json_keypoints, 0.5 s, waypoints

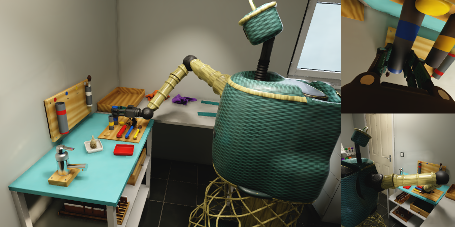R 820 -460 115, 100 -6 -3, 6 100 1, 37. Base. Camera 380 900 731, 3 -91 -40, -100 -7 7
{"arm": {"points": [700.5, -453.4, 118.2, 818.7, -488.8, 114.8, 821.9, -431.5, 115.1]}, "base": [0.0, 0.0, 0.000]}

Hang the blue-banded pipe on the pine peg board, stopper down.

{"arm": {"points": [711.8, -438.0, 158.8, 831.1, -454.3, 158.2, 832.0, -435.1, 152.7]}}
